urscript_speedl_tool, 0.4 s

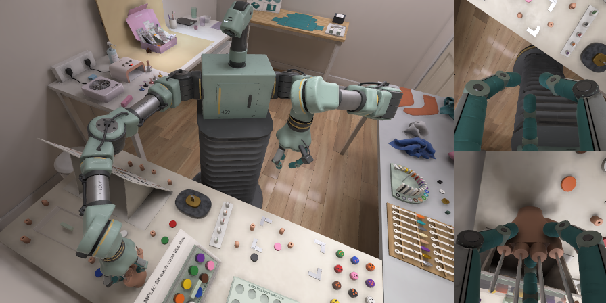R -251 737 198, -1 100 0, 53 0 85, 39, tips 0 -26 147, 24 14 146, -24 15 146. L 206 521 449, 0 100 0, -78 0 -62, 28, tips 0 22 147, 19 -11 147, -19 -11 147. Base. Camera 844, 4 73 68, 100 -6 0

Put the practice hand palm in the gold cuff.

speedl(in_tool([0.000, 0.000, 0.000, 0.00, 0.00, 0.00]), a=5) # right
rq_move(198) # right
set_thumb([0.000, 0.001, -0.002]) # right
set_index([-0.011, -0.007, 0.000]) # right
set_middle([-0.004, 0.000, 0.000]) # right
speedl(in_tool([0.000, 0.000, 0.000, 0.00, 0.00, 0.00]), a=5) # left
rq_move(205) # left
set_thumb([0.000, 0.000, 0.000]) # left
set_index([0.000, 0.000, 0.000]) # left
set_middle([0.000, 0.000, 0.000]) # left
set_base([0.000, 0.000, 0.000])
